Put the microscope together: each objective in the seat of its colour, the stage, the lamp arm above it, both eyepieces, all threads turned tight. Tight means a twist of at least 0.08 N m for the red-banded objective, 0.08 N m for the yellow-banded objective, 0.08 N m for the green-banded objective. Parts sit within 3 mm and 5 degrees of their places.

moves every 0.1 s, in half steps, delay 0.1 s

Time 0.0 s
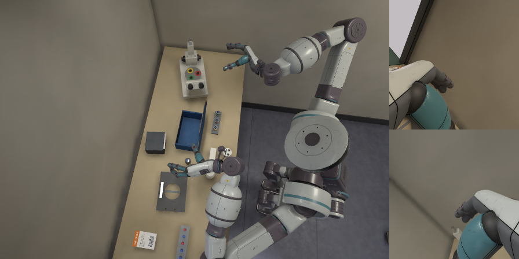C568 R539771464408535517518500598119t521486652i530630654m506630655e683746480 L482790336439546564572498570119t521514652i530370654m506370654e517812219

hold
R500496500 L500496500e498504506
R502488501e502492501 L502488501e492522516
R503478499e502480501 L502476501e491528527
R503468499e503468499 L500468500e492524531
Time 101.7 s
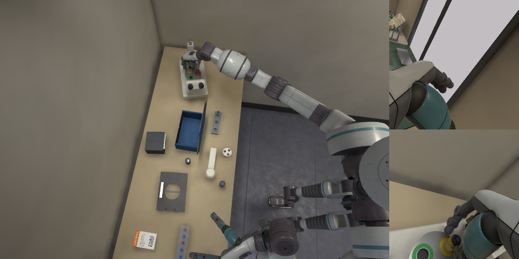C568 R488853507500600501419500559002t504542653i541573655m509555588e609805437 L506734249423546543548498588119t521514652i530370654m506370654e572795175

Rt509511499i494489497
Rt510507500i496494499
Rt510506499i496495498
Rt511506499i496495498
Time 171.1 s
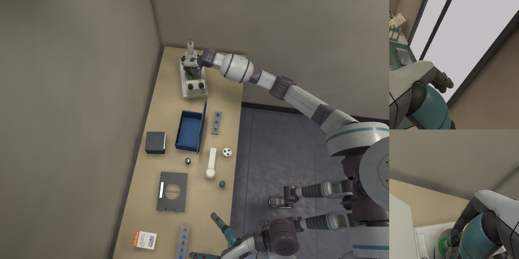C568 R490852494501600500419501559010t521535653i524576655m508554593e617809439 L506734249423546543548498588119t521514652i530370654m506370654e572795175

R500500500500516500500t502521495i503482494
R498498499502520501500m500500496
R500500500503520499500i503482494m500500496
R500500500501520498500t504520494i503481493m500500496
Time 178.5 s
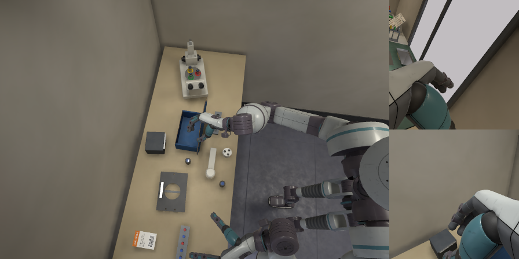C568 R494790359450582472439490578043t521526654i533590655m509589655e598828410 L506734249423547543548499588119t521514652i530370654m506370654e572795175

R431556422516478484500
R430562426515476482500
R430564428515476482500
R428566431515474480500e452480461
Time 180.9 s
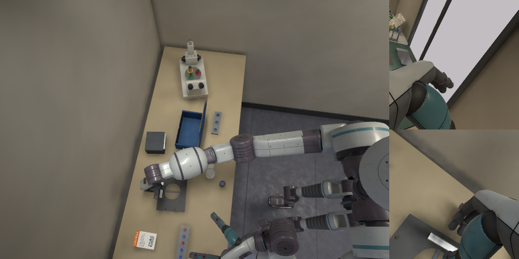C568 R444862312541591497409541507043t521526654i533590655m509589655e555798348 L506734249423546543548499588119t521514652i530370654m506370654e572795175

hold
R505516497
R508532494500502500500
R510542497
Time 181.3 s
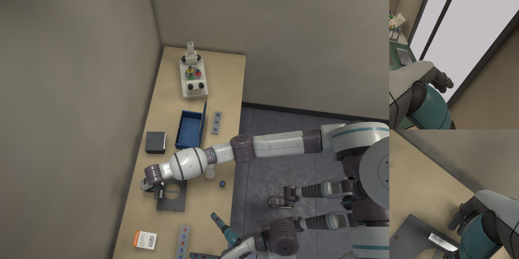C568 R445865312541591497409541507043t521526654i533590655m509589655e555799348 L506734249423546543548498588119t521514652i530370654m506370654e572795175

R503538497t500504500i500497500m500498500
R500534500t500507500i500494500m500495500
R501528498t500507500i500494500m500495500
R502514501t500506500i500494500m500495500
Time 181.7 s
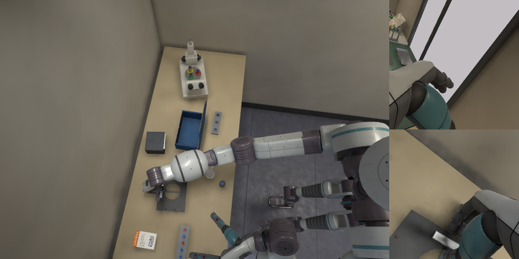C568 R446872311541591497409541508033t521532654i533585655m509585655e556801346 L506734249423547543548498588119t521514652i530370654m506370654e572795175

Rt500501500i500494500m500495500
R499500502t500502499i500498499m500499499
Rt501516496i499493498m500494498
Rt503530490i498487496m499489495
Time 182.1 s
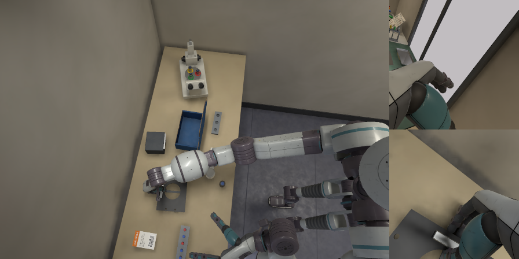C568 R446872312541591497409541508029t521533654i534582655m509582654e556801346 L506734249423546543548498588119t521514652i530370654m506370654e572795175

Rt504539485i498482494m499484493
Rt504537486
Ri498481494m499484494
R500500500
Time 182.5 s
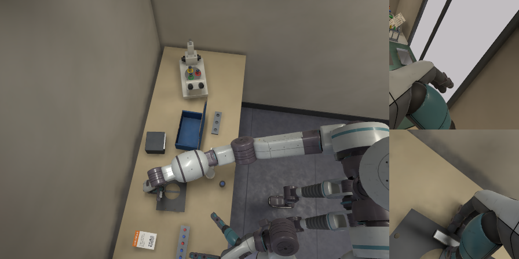C568 R446872312540592497409540508025t521536653i534582654m509582654e556802347 L506734249423546543548498588119t521514652i530370654m506370654e572795175

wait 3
R500498500
R500490500
R500478500
R500468500
R500462500e492480506
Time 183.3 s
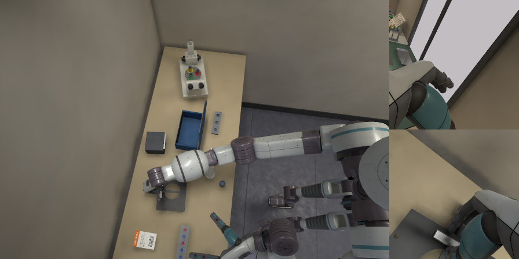C568 R446871312540592497409540508025t521536653i534582655m508582654e556802348 L506734249423547543548498588119t521514652i530370654m506370654e571795175

R500466500e492480504
R500472500e494484500
R502486501499500496500e495488496
R502494501e496490494
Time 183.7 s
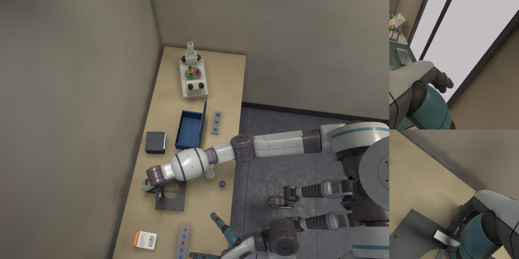C568 R446865312539592497408540508025t521536653i534582655m508582654e556801350 L506734249423546543548498588119t521514652i530370654m506370654e572795175

Re496492494
hold
R500494500501500496500
hold
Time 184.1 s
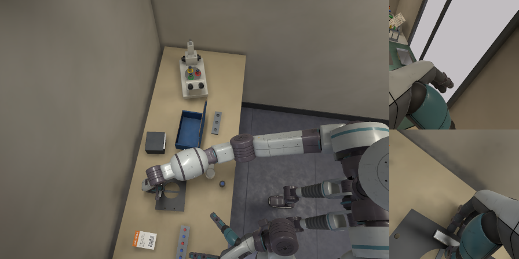C568 R446865312540592497409540508025t521536653i534582655m508582654e555800349 L506734249423547543548498588119t521514652i530370654m506370654e571795176

R501484503499504496500
R502468507499510497500
R500446519501518498500
R501428534501524498500
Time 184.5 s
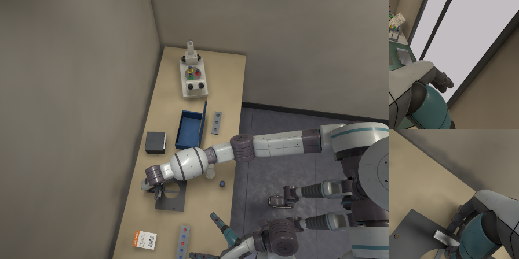C568 R445861312540591495409541512025t521536653i534582655m508582654e555800351 L506734249423547543548498588119t521514652i530370654m506370654e571795175

R500416551501528496500
R499408565501532496500
R500404574501534496500
R500406580501534496500e498468550
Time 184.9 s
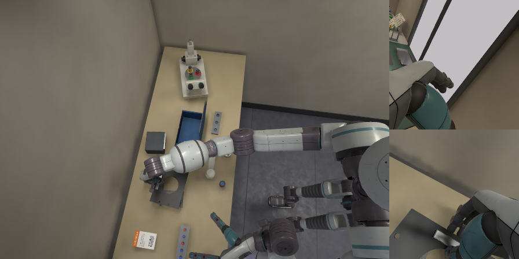C568 R445845323538592488414540531025t521536653i534582655m508582654e555796361 L506734249423546543548498588119t521514652i530370654m506370654e571795176

R501408583503532497500e498464548
R502410587503532497500e498460544
R502412587501532496500e499458540
R502414587501534496500e500456538
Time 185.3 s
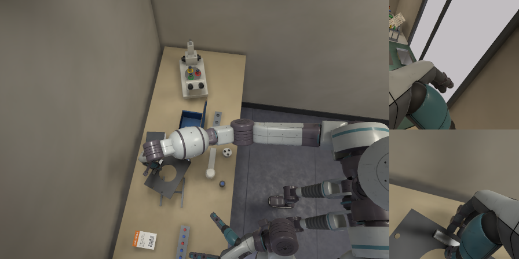C568 R445827340533592481423539552025t521536653i534582655m508582654e554790371 L506734249423546543548498588119t521514652i530370654m506370654e571795176

R505418590501534496500e500458536
R505418592501534498500e502456537
R508420596501536498500e503456535
R510426596501538496500e503456535
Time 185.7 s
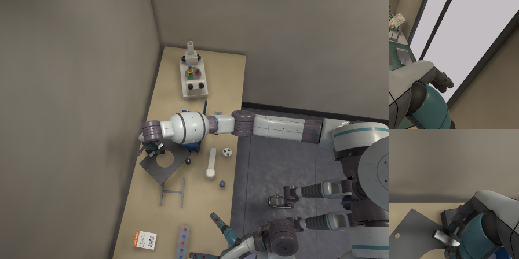C568 R445811358527593474438538569025t521536653i534582655m508582654e555783379 L506734249423546543548498588119t521514652i530370654m506370654e571795176

R512426595501538498500e504456533
R514432596501540498500e506458534
R515434594501540498500e508458532
R518446595501540498500e509464530
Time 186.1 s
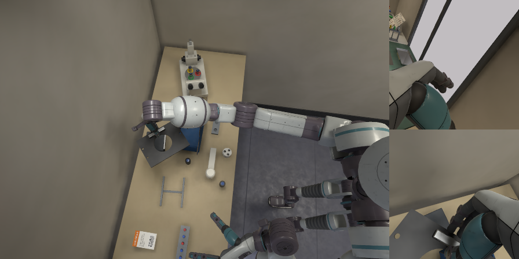C568 R448797378518593469460536584025t521536653i534582655m508582654e555775387 L506734249423546543548498588119t521514652i530370654m506370654e571795176

R520450591499540497500e512462540
R522452590501540498500e521446558 Le504498499
R527464589501540498500e527442568
R527462587500540500500t504534487i497480493e533438570
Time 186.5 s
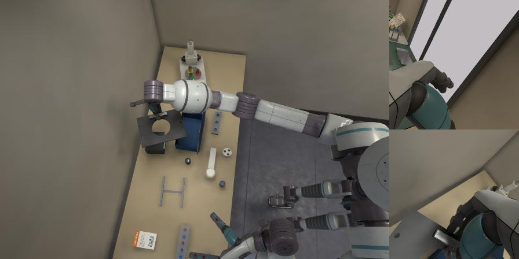C568 R451789396509594466486535593025t521536653i534582655m508582654e559765398 L506734249423547543548498588119t521514652i530370654m506370654e571795176

R534476587498540499500e535448565
R534482586498540499500e536454561
R534482586497540501500e538458557
R540496587498540499500e537470553
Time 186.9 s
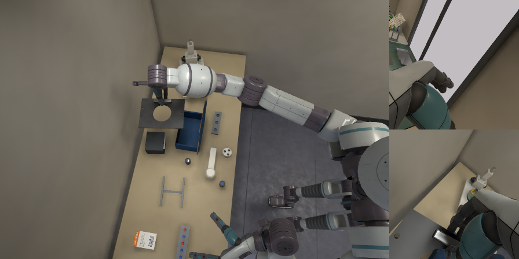C568 R457784414498594466513534593025t521536653i534582654m508582654e566756411 L506734249423546543548499588119t521514652i530370654m506370654e571795176

R543496586498540499500e541474552
R544500587498540499500e542478550
R548510588498540499500e543490553 Le504500499
R550512589499540502500e547494550
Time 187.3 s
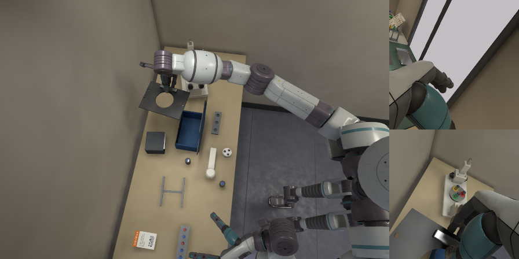C568 R466785432488594469539533586025t521536653i533582654m508582654e573753421 L506734249423547543548498588119t521514652i530370654m506370654e571795176

R554516590499540502500e548498550
R559528594498540499500e547508548
R559532594497540501500e548514546
R559530594497540501500e549516542
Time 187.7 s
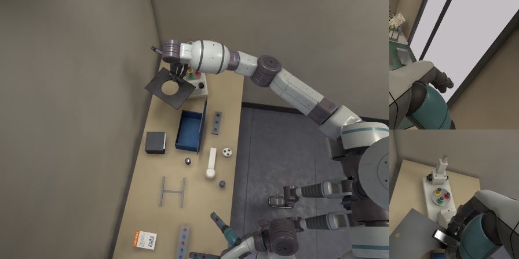C568 R477790452479594475562533572025t521536653i533582654m508582654e583754431 L506734249423547543548498588119t521514652i530370654m506370654e571795176

R560536590499538502500e548518539
R563542589499538502500
R561538588499538504500
R561544588497536501500
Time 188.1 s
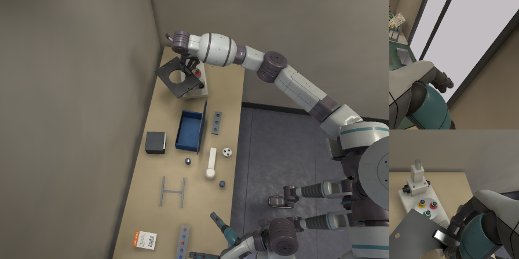C568 R489799471472594482579533552025t521536653i533582654m508582654e591758439 L506734249423546543548499588119t521514652i530370654m506370654e572795175

R560548584499536502500
R557550581499536502500
R553550573499534502500
R548548565499530502500
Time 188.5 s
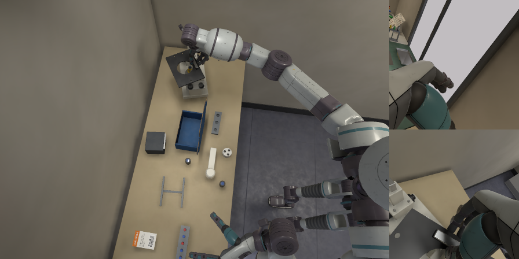C568 R501810489468594490589533530025t521536653i533582654m508582654e598763443 L506734249423547543548498588119t521514652i530370654m506370654e572795175

R540544550501526503500e526512515
R531538540501522504500e521510513
R521532526499518504500e513510506
R513526513499514502500e506512502
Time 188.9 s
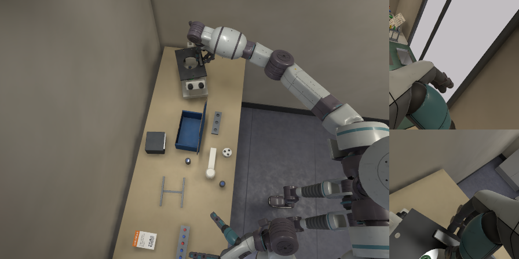C568 R508819499466594496593534514025t521536653i533582654m508582654e600765445 L506734249423547543548499588119t521514652i530370654m506370654e572795175

R504514506e504508501
R502504501501504503500e507502504
hold
hold
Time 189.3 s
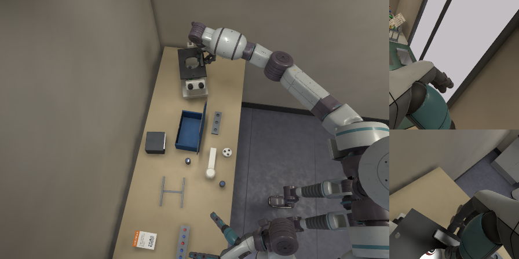C568 R509823500466594498594534509025t521536653i533582654m508582654e600766444 L506734249423547543548498588119t521514652i530370654m506370654e572795175

hold
R502494501
hold
R500492500501500504500
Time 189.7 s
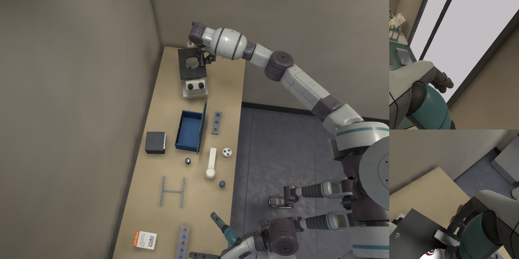C568 R509823500466594498594534509025t521536653i533582654m508582654e600766444 L506734249423547543548499588119t521514652i530370654m506370654e572795175

hold
hold
hold
hold
